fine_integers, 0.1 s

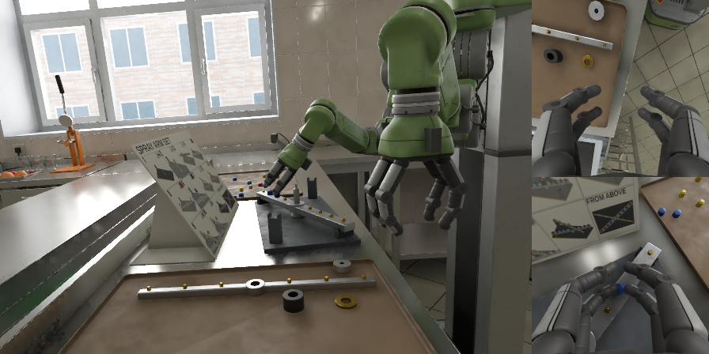R 555 75 84, 58 -20 -79, -34 -94 -1, 9, tips 18 -12 146, 18 12 147, -18 13 147, -18 -13 147. L 344 611 149, 0 0 -100, -98 -18 0, 55, tips 19 36 146, 18 -35 146, -18 -36 146, -18 35 146. Base. Camera 533 1102 327, 4 -98 -20, -100 -3 -7
55545,7450,8407,28360,-5017,9709,858,1842,-1213,14633,1842,1245,14656,-1842,1267,14692,-1842,-1277,14683,34398,61097,14877,24112,-20107,28,5481,1852,3564,14607,1842,-3517,14610,-1842,-3589,14612,-1842,3546,14644,0,0,0

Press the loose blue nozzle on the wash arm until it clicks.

55417,7195,6859,28329,-4955,9583,872,1842,-1142,14719,1842,1208,14638,-1842,1239,14688,-1842,-805,14581,34430,61041,14888,24115,-20115,6,5468,1852,3497,14603,1842,-3537,14608,-1842,-3617,14614,-1842,3569,14644,2,6,3
